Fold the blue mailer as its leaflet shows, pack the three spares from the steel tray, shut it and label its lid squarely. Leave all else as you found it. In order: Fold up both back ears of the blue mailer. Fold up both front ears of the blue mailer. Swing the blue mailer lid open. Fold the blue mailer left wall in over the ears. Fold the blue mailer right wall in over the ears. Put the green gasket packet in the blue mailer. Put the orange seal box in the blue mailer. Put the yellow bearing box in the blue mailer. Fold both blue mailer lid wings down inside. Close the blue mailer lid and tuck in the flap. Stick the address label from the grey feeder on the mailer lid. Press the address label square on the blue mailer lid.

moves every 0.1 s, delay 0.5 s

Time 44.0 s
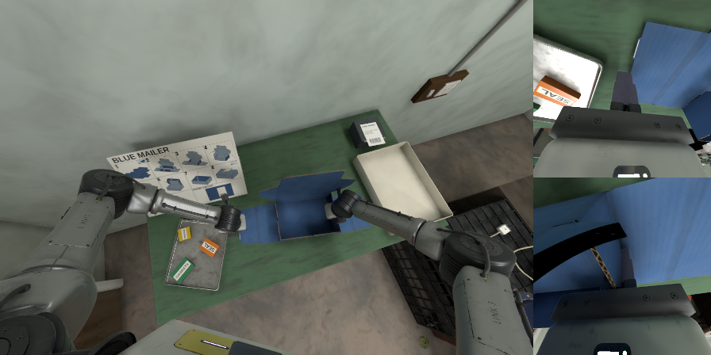C569 R569719293500600500599500513002e608617248 L470715280500600501599500514000e403623287 E513569

L501512501
L502513501
L502511501500501500500
L505507501
L507503500
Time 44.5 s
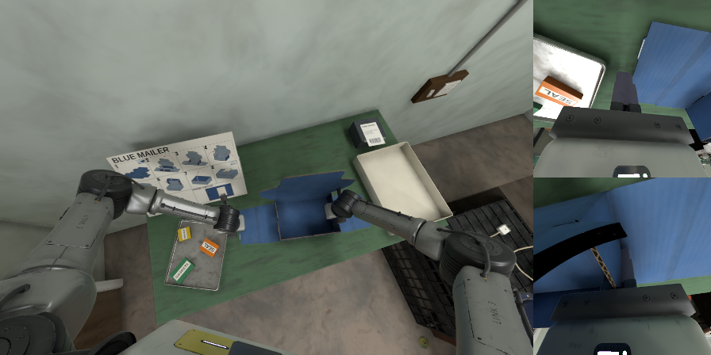C569 R569719293500600500599500513002e608617248 L469715280500600500599500514000e402623286 E513569

L507500501
L504499501500500498500
L503496500501500492500
L503492500502500485500
